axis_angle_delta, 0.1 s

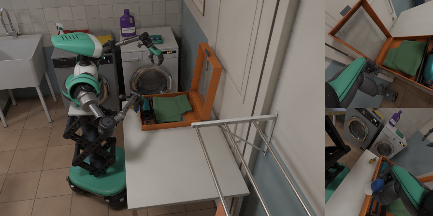R 340 -83 142, 0 0 -100, 6 100 0, 33, tips 15 21 124, 21 70 125, 4 68 126, -13 63 122, -28 66 109. L 515 261 303, 0 -1 -100, -84 54 -1, 31, tips 15 -24 124, 21 -70 125, 4 -70 125, -12 -70 121, -28 -72 109. Base. Camera 370 -1726 1418, 7 78 -62, 99 -10 -1

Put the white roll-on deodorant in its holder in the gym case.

right position: 2.0 0.8 0.4; rotation: 0.00 0.00 -1.00 6.5; gripper: 1.8; thumb: 0.1 1.4 -0.3; index: 0.0 -0.9 -0.2; middle: 0.0 -0.5 -0.1; ring: 0.0 0.0 0.0; little: 0.1 0.0 0.0
left position: 0.0 0.0 0.0; gripper: 3.1; thumb: 0.0 0.0 0.0; index: 0.0 0.0 0.0; middle: 0.0 0.0 0.0; ring: 0.0 0.0 0.0; little: 0.0 0.0 0.0
base: 0.0 0.0 0.0
